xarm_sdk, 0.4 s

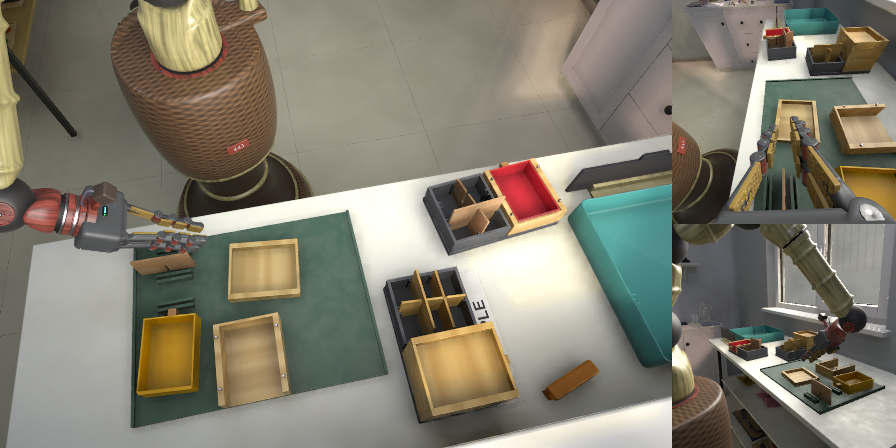R 497 -199 148, 29 71 -64, 93 -38 0, 20. Camera 939 -174 853, -40 25 -88, 55 84 -1
arm.set_servo_cartesian([497.5, -199.0, 147.9, 179.7, -50.2, 68.1])
arm.set_gripper_position(129)

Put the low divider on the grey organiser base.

arm.set_servo_cartesian([454.6, -292.9, 141.0, 179.8, -50.2, 67.3])
